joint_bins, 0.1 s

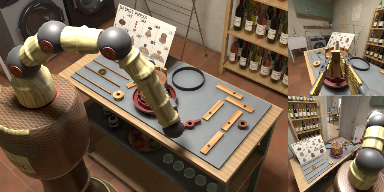R joints 79 51 26 81 58 91 15, 350 -408 221, 74 65 -19, 67 -74 6, 29. Torso joints 409. Base. Camera -622 -974 1315, 59 39 -71, 49 -87 -7

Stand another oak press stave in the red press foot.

127 131 128 126 129 129 127 38 128 128 128 128
